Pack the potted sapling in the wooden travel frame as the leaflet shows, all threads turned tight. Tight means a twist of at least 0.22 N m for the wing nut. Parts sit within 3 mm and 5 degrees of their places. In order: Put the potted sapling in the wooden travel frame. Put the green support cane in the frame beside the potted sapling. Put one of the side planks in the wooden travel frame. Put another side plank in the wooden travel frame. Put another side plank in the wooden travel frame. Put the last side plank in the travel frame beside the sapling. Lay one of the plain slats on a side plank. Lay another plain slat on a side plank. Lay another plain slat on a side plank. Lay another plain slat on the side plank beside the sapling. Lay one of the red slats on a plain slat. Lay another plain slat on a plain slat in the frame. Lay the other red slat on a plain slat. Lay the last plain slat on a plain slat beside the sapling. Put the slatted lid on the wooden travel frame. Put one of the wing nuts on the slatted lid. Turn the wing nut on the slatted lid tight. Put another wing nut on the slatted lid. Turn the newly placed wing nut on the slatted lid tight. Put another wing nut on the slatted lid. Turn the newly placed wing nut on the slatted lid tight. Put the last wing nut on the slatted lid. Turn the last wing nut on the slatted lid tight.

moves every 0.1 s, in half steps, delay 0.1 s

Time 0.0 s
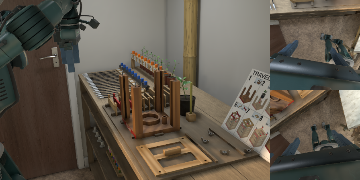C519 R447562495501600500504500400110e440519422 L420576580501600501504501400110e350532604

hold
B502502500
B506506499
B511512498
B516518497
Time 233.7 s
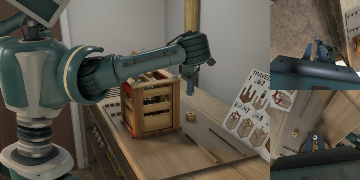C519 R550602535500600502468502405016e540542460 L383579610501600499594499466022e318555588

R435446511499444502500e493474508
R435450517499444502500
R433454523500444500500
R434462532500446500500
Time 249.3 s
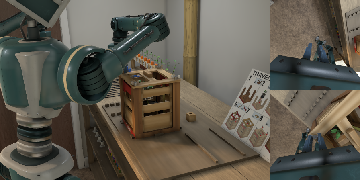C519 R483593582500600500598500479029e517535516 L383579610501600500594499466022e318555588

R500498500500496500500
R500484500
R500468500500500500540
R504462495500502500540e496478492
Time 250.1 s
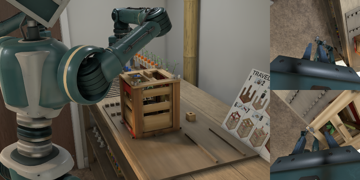C519 R486581575500600500598500481073e520529509 L383579610501600499594499466022e318555588

R540446419500500500537
R543444414
R543444414e532482416
R539450420e524484421
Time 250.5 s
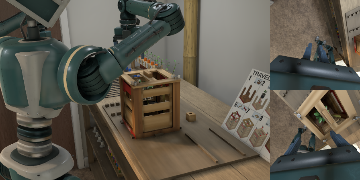C519 R495569556500600500598500481109e529525491 L383579610501600499594499466022e318555588

R534458429
R525472447
R518482466
R510492484
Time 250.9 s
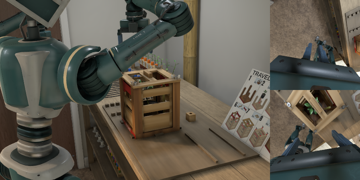C519 R500562544500600500598500481110e532525479 L383579610501600499594499466022e318555588

R502498494
hold
hold
hold
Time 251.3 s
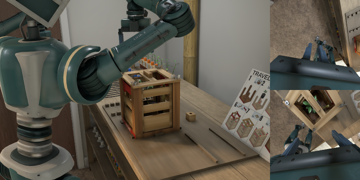C519 R501562543500600500598500481110e532525478 L383579610501600499594499466022e318555588

hold
hold
hold
hold
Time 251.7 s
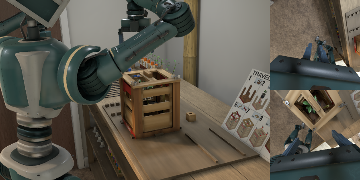C519 R501562543500600500598500481110e532525478 L383579610501600500594499466022e318555588

hold
hold
hold
hold
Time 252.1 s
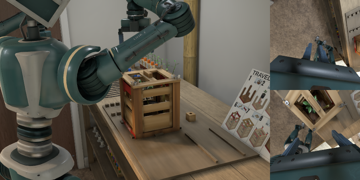C519 R501562543500600500598500481110e532525478 L383579610501600500594499466022e318555588

done
